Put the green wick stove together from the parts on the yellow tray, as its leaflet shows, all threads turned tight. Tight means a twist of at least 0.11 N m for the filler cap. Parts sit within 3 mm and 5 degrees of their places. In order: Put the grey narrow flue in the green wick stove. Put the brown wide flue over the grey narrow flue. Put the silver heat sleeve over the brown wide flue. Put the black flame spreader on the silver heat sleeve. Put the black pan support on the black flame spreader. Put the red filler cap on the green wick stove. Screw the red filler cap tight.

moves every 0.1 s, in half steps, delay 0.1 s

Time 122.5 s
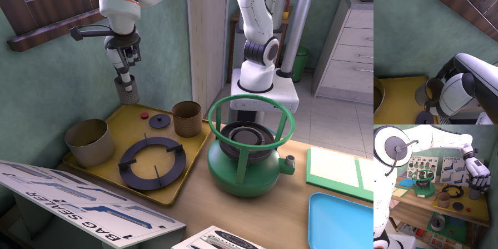C541 R444582408499600500453500588042t522523677i521610678m509562594r486558583l470558575e542514449

R596428443500478498500m500501497r500502498l500501498
R596430443500478498500
R597434439500480498500
R601442437498480498500
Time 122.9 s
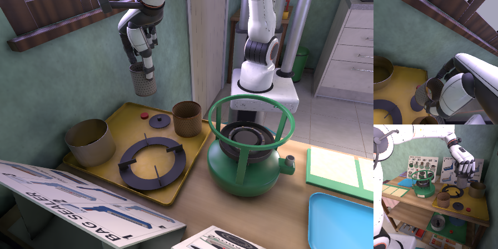C541 R464567395499600500439499579043t522523677i522610678m509563589r486560580l469559572e554509452

R603452436498480498500
R608460433500478498500
R608472433500478498500
R611484431499478496500
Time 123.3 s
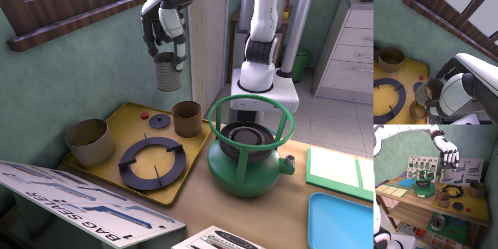C541 R486556381498600500428499569043t522523677i522610678m509563589r486560580l469559572e562507452

R613492430499480496500
R613498430498480498500
R611504429498478498500m500501500r499501499
R606512434500480498500
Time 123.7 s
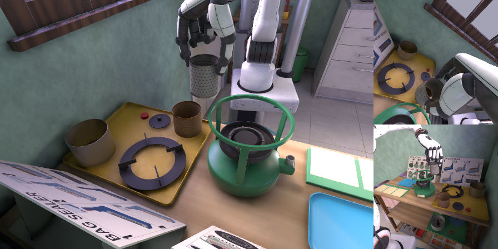C541 R510553366499600500418499557043t522523677i522610678m509563589r486560580l469559572e567507450

R601524437500480498500
R578532451499484496500
R547540469497490495500
R521534488
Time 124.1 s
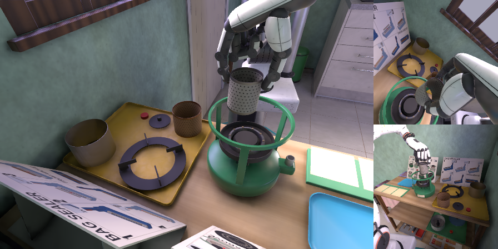C541 R531558353499600501411498545043t522523677i522610678m509564589r485561579l469559572e572509444

hold
hold
R500498502
hold
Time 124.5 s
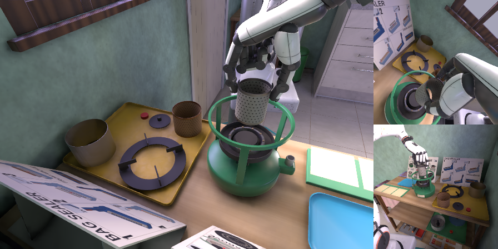C541 R534562351500600500410500544043t522523677i522610678m509564589r485561579l469559572e573509444

hold
R498498502
R495498503
hold
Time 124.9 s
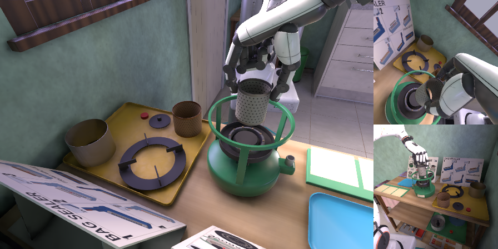C541 R534562351500600500410500544043t522523677i522610678m509564589r485561579l469559572e573509444

hold
hold
R501520496
R500544492502500500500
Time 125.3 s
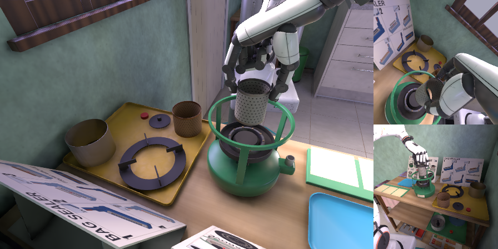C541 R534564351500600500410500544043t522523677i522610678m509564589r485561579l469559572e573509443

R501566494
R500570500
R502558502
R500538502
